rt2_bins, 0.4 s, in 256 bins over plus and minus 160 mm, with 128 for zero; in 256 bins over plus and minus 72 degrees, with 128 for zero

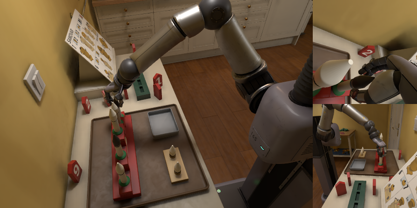R 546 -305 140, -2 1 -100, 76 -65 -2, 30, tips 12 18 104, 20 61 106, 5 61 105, -8 33 56. Base. Camera 471 297 666, -10 -72 -68, -98 20 -6

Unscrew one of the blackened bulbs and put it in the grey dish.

0 129 127 127 128 127 54 161 128 128 128 128 128 128 128 128 128 128 128 128 128 128 128
